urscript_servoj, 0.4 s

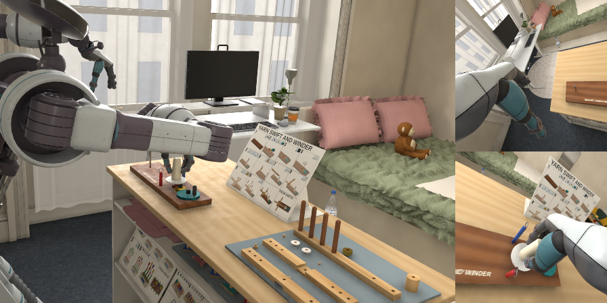R joints 100 2 -93 97 43 -101 110, 635 237 104, 0 1 -100, 95 -30 0, 31, tips 21 33 153, 34 85 154, 9 84 154. L joints 71 119 -40 130 80 -67 61, 453 576 382, 0 0 -100, -82 -57 0, 119, tips 21 14 152, 30 -130 154, 6 -130 154. Torso joints 486. Base. Camera -233 -1396 755, 54 79 -29, 84 -54 7
servoj([1.7458, 0.0354, -1.6279, 1.6926, 0.7482, -1.7710, 1.9199]) # right
rq_move(189) # right
set_thumb([0.021, 0.033, 0.153]) # right
set_index([0.034, 0.085, 0.154]) # right
set_middle([0.009, 0.084, 0.154]) # right
servoj([1.2350, 2.0730, -0.6950, 2.2703, 1.4020, -1.1664, 1.0698]) # left
rq_move(0) # left
set_thumb([0.021, 0.014, 0.152]) # left
set_index([0.030, -0.130, 0.154]) # left
set_middle([0.006, -0.130, 0.154]) # left
set_torso([0.486])
set_base([0.000, 0.000, 0.0000])

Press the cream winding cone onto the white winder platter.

servoj([1.7502, 0.0359, -1.6209, 1.6959, 0.7536, -1.7769, 1.9161]) # right
rq_move(175) # right
set_thumb([0.021, 0.028, 0.153]) # right
set_index([0.034, 0.087, 0.154]) # right
set_middle([0.009, 0.086, 0.154]) # right
